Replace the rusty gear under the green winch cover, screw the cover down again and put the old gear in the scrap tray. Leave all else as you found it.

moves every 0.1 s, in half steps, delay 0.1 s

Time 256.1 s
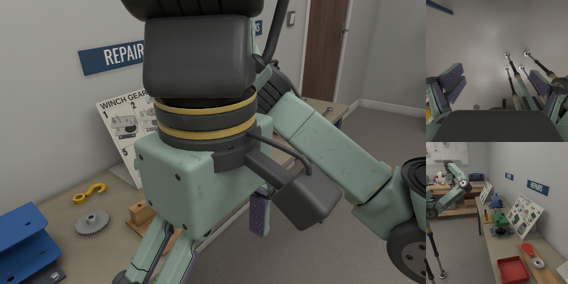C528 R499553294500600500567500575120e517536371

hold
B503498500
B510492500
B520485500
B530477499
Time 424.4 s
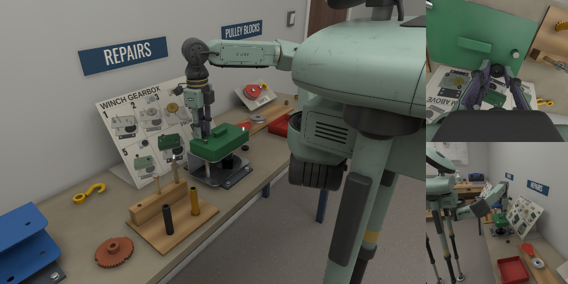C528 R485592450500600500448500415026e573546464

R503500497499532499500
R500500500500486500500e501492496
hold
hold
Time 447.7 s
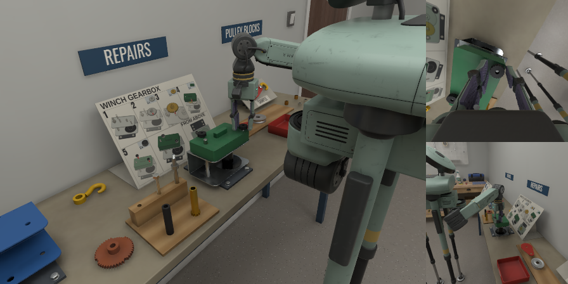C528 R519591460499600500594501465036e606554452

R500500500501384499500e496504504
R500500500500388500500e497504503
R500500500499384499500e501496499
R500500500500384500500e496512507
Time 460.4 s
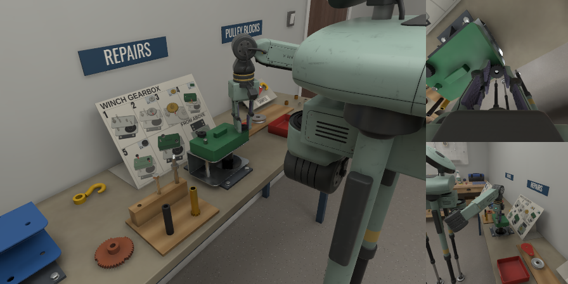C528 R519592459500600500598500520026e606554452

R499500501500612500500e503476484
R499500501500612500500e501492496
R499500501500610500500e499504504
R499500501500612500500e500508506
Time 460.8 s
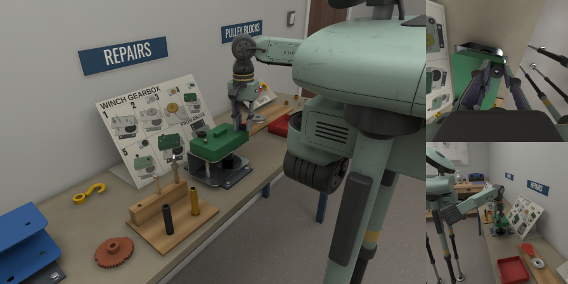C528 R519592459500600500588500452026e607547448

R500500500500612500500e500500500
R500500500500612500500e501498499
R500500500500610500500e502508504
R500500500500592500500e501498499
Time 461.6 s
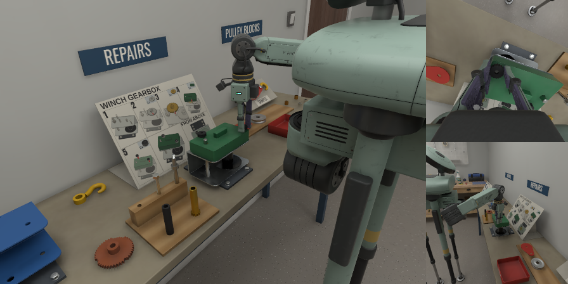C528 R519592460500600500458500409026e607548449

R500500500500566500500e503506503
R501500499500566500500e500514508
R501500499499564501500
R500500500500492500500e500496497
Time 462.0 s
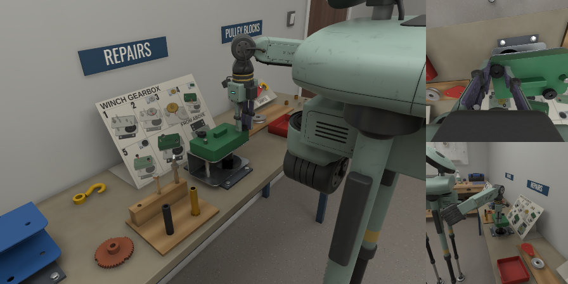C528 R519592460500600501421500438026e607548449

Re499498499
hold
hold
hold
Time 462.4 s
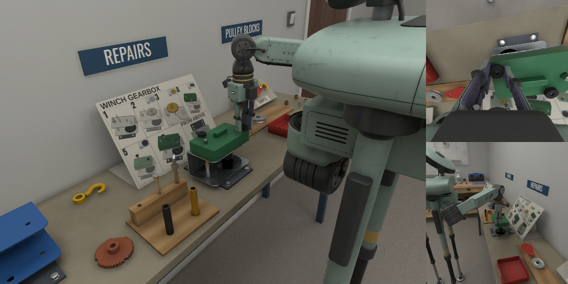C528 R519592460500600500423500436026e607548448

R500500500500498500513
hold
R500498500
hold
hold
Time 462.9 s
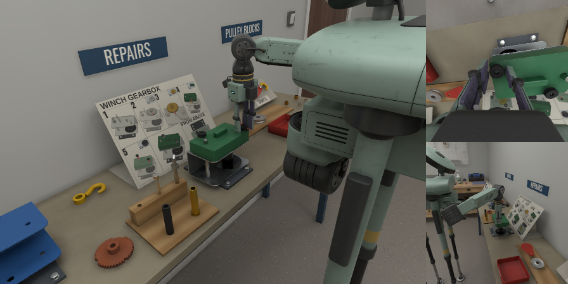C528 R519592460500600500423500436039e607548448

hold
R500496500
R499478499
R495458493e488494508
R479452476e471494520
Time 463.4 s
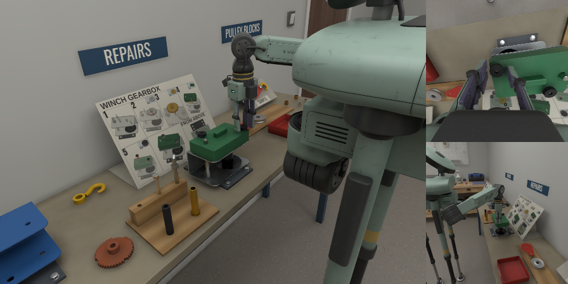C528 R519590460500600501424500436039e607547448

R458458454e452496535
R438472434e433492542
R429488423e424480537
R423498418e415478534
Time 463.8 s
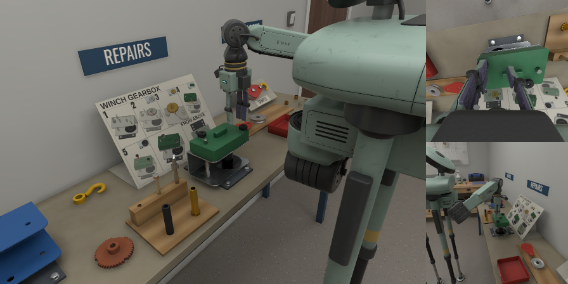C528 R511581451500600501424500436039e598546454

R422500416e404482535
R420500415e401478527
R423500418e394486526
R422500414e380496526
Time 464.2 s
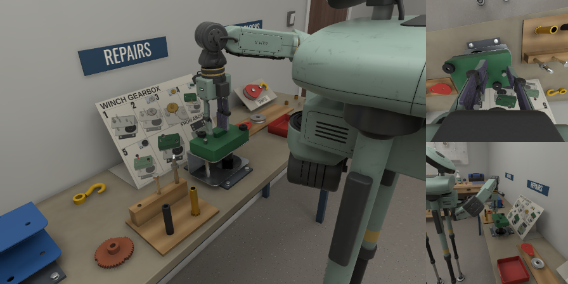C528 R497581436500600501424501435039e579541460

R422502416e375502520
R423502418e370510513
R423500418e367514504
R422502419e369512490
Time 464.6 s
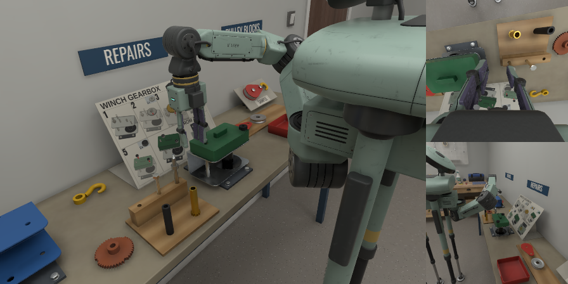C528 R481581418501600501424501436039e552540464

R422502416e381498474
R423500418e382506467
R423500418e387504458
R420502415e394498448
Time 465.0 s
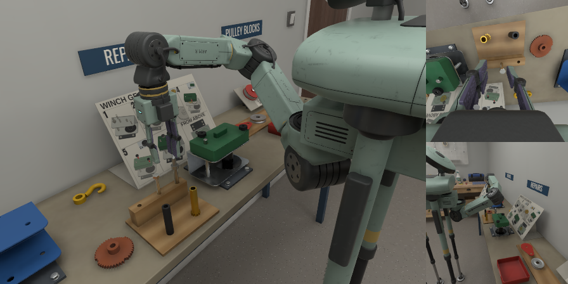C528 R463581398501600501424501436039e525541459

R423502418e396510445
R425506419e399518442
R423518421e412514437
R434544433
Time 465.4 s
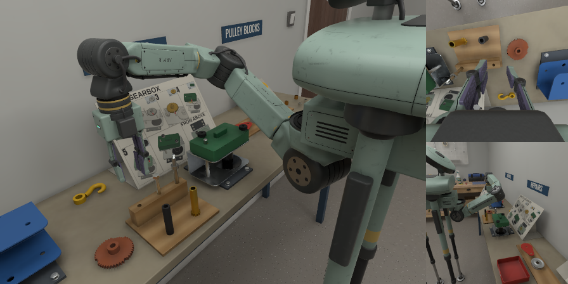C528 R447581380501600501424501436039e502543447

R446570443
R463592464
R478602480
R491596495
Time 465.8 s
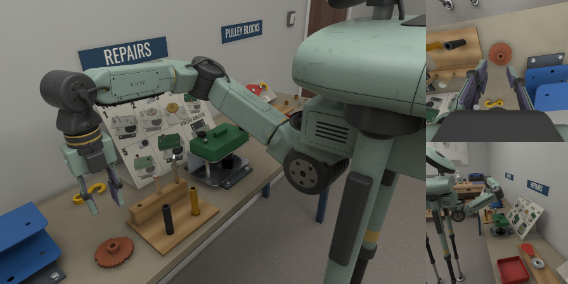C528 R436592369501600501424501436039e490547438

R497584500
R500564503
R500548503e496528510
R500528503
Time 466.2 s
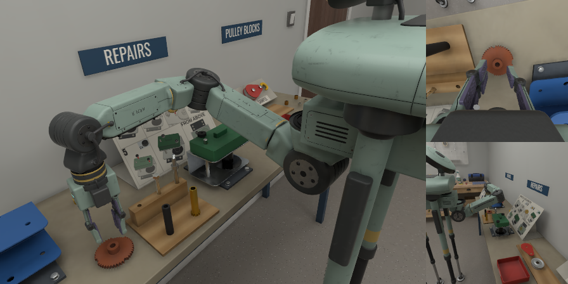C528 R434612367500600501424501436039e488555439

hold
R500500500
hold
hold
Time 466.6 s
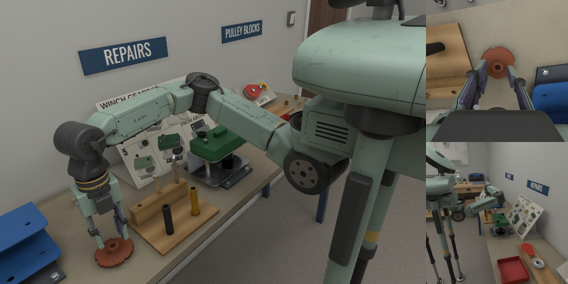C528 R434616367500600501424500436039e487557440

R495498503
R489498506
R490498505500502500500
hold
hold
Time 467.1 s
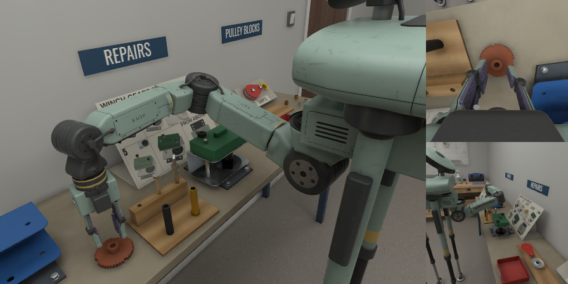C528 R433615368500600500423500436039e487557440

R500514500
R500530500
R500536500
R501532501
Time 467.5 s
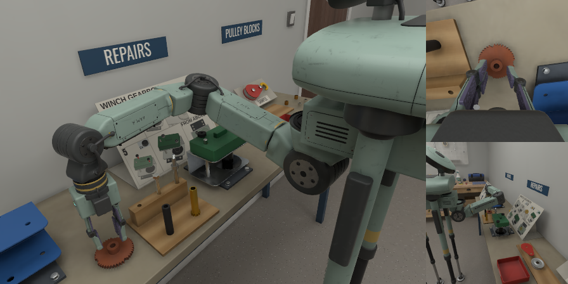C528 R433617368500600500423500436039e487558440

R501524501
R500516500500500500480
R500508500
R500504500
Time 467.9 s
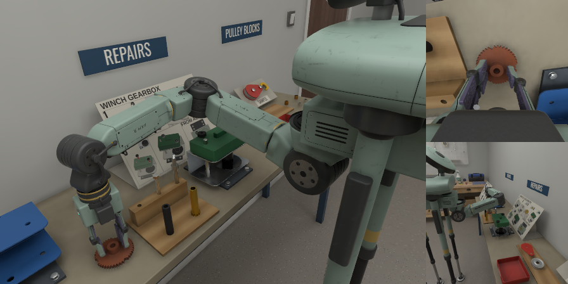C528 R433623368500600500423500436039e486561441

hold
hold
hold
R500482500
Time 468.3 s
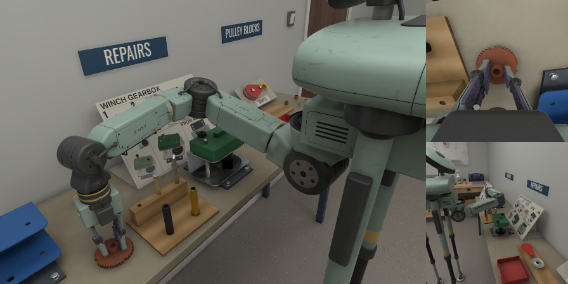C528 R433624368500600501423500436027e486561441

R500460500
R500430500
R501408499499500501504
R500390500
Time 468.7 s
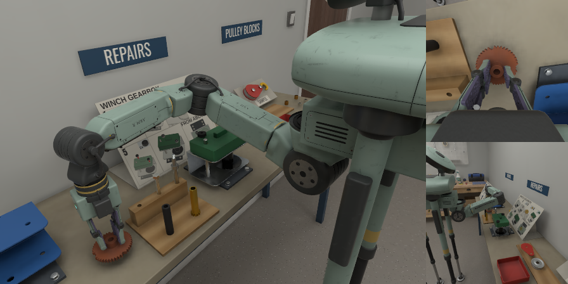C528 R433619368500600501423501436026e487557440

R503380503
R510376509e516452488
R523382523
R542404546
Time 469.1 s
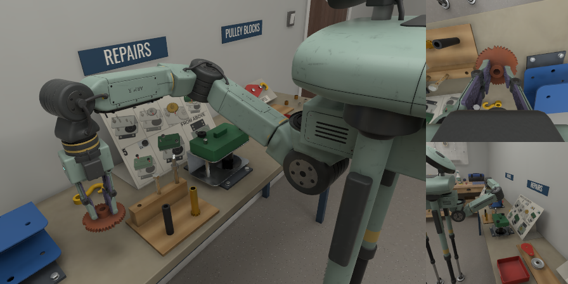C528 R434593369500600500423500436026e491547438

R562428566
R574460582501500499500
R581484589e582510571
R584498592e589522574
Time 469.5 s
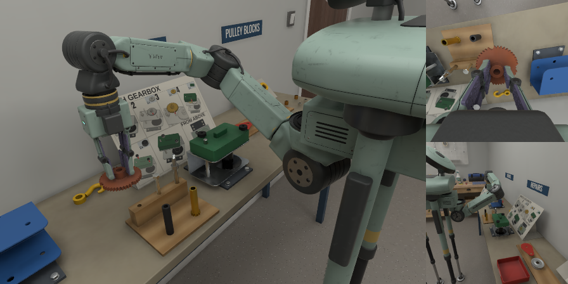C528 R446577381499600500423499436026e503541446

R587500594e595528571
R586500593
R584500592
R583500590e618516542
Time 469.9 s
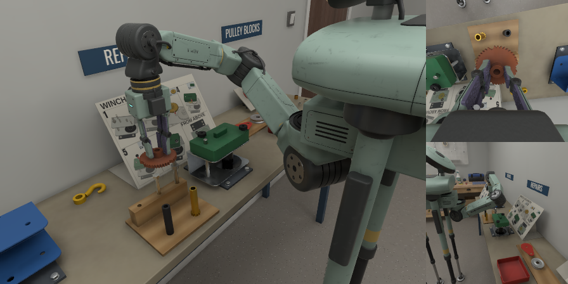C528 R461577398499600500423499436026e523546461

R584498592e630506528
R586498593e642498515
R584498592e643496502
R586500593e648492488
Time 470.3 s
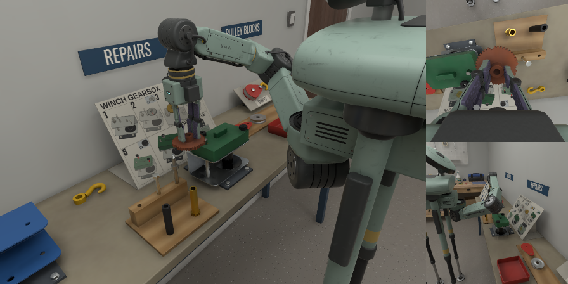C528 R478577418499600500423500436026e549549468

R584498592e638498478
R586498593e634498467
R586498593e626494455
R586498593e613498451
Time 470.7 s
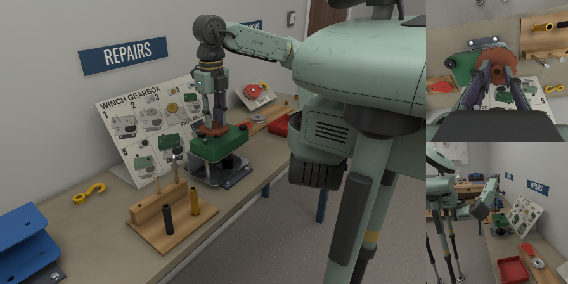C528 R498577439500600500423500436026e579549465

R584496589e598496448
R584498592e586496446
R586498593e575496446
R584498592e561500453
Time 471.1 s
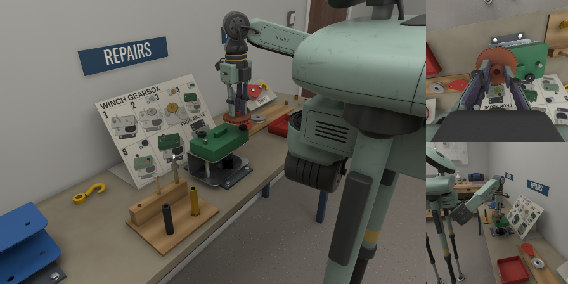C528 R516577458500600500423500436026e600548454

R586496593e550494453
R583496590e536504468
R583498593e530498470
R583498593e521492473
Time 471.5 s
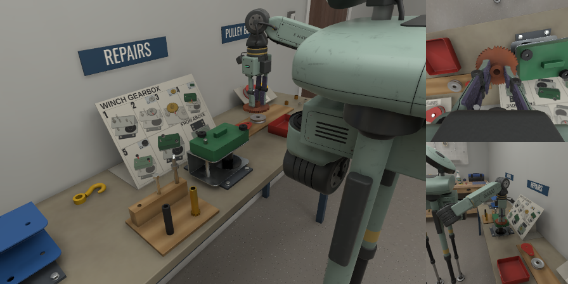C528 R532577475500600500423500436026e611549445

R584498592e515498484
R585496594
R583498593
R583500593
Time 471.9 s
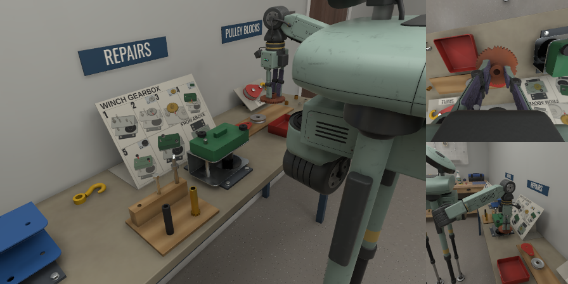C528 R551577497499600500423499436026e615549442

R582504592e489490506
R575526584e491496508
R568550577e495514512
R550580558
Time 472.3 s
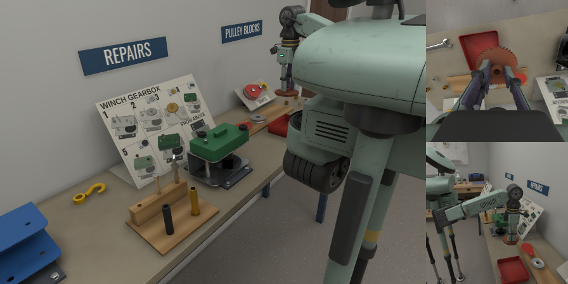C528 R569579516500600500423500436026e613550444

R530598538
R512598519
R503588508
R497568503
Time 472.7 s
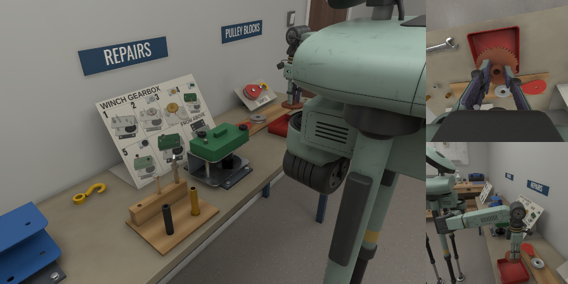C528 R576595524500600500423500436026e616559446

R497550500
R499528499
R500508500
hold
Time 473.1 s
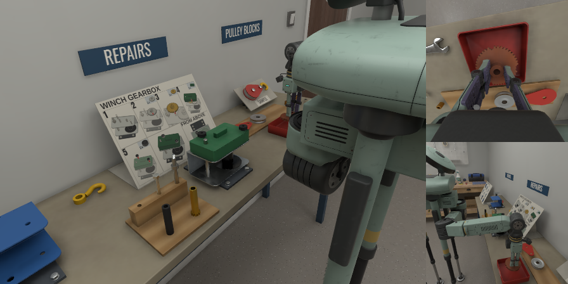C528 R576609525500600501423501436026e618564446

hold
R500520500
R503540500
R504552498
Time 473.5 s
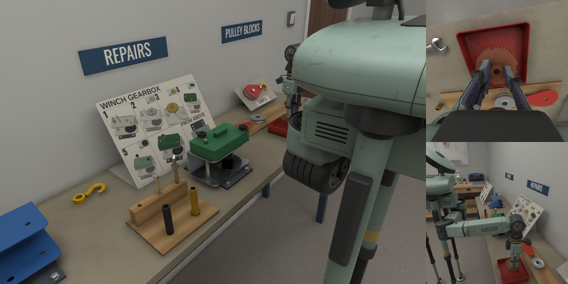C528 R576612525500600501423500436026e618565446

R501546499
R500538500
R499524501
R500512500
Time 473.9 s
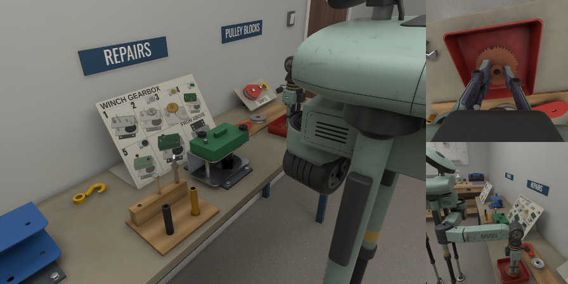C528 R577622525500600501423500436026e620570445

hold
hold
hold
R499500499500500500512
hold
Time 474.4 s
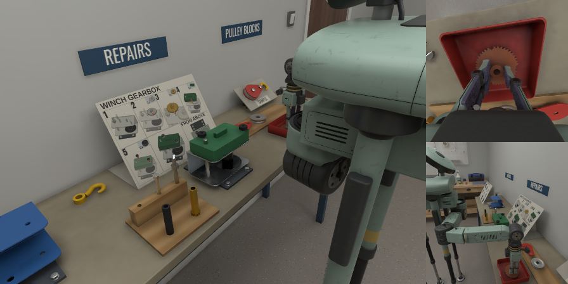C528 R577623525500600501423500436026e620571445

R500498500
hold
hold
hold
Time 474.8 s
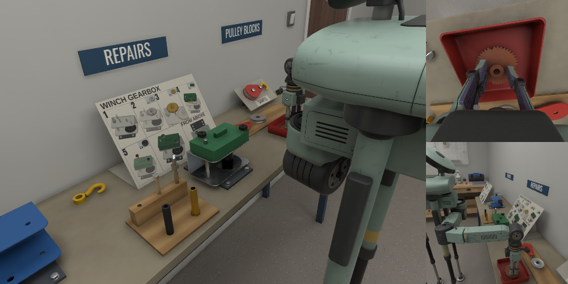C528 R577622525500600501423500436039e620571445

R500496500
R500474500
R500448500500500500540
R500422500500500500540
R501404499500500500540
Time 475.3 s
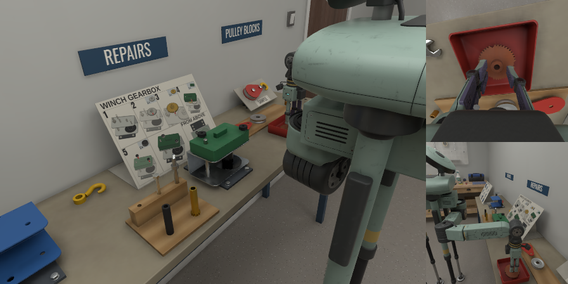C528 R577615525500600501423500436040e619568445

R505396494500500500537
R513394488
R520408480
R527424476
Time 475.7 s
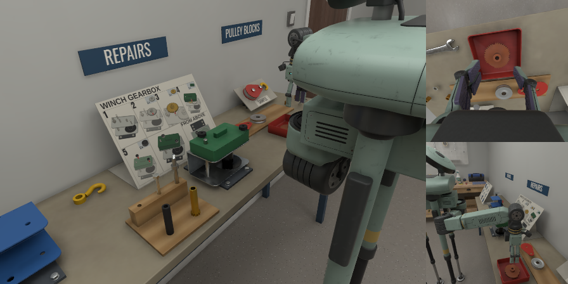C528 R579594523500600501423501436071e617558444

R528444474
R526460477
R516478485
hold
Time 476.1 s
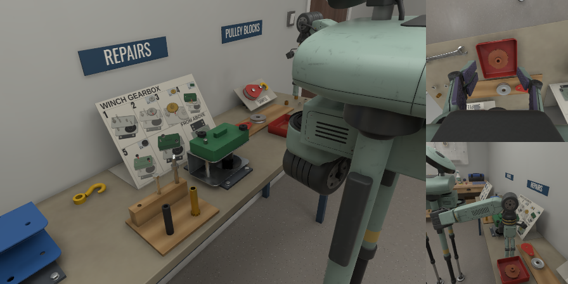C528 R584583518500600501423501436079e618552440

hold
R501502501
hold
hold
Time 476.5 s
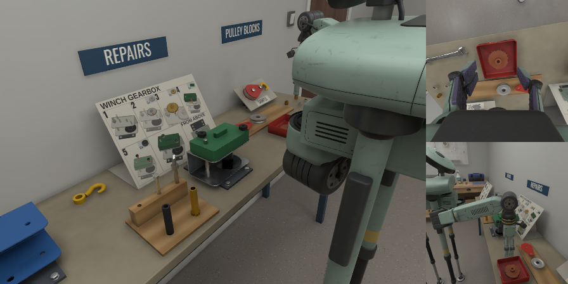C528 R584583518500600501423500436079e618551439

hold
hold
hold
hold
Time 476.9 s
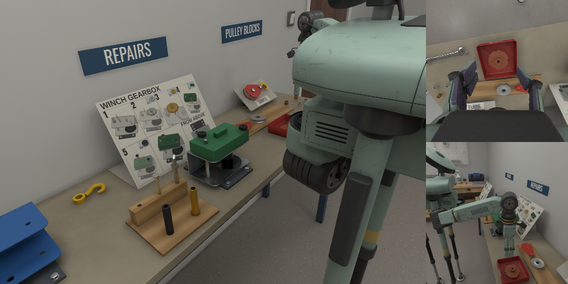C528 R584583518500600501423500436079e618552439

hold
hold
hold
hold
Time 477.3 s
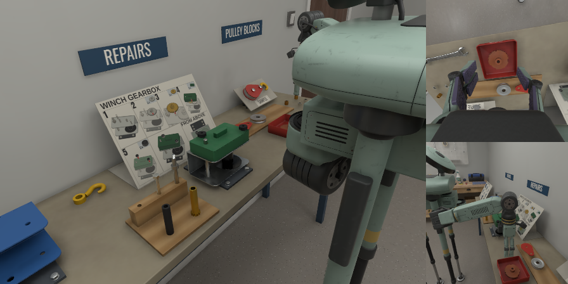C528 R584583518500600501423500436079e618552439

done
